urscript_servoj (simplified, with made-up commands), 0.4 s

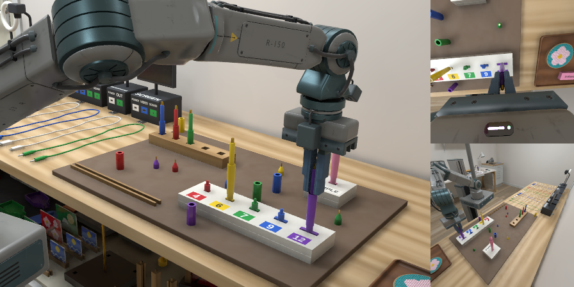R joints -88 -58 -114 73 -52 80 -17, 370 -530 928, 0 0 -100, -23 -97 0, 9. Torso joints 447. Camera -397 -722 1281, 84 41 -35, 45 -89 3
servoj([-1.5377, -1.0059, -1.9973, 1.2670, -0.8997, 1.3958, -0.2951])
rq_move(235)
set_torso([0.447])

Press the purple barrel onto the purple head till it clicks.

servoj([-1.5431, -1.0090, -2.0015, 1.2582, -0.8954, 1.4065, -0.2909])
rq_move(177)
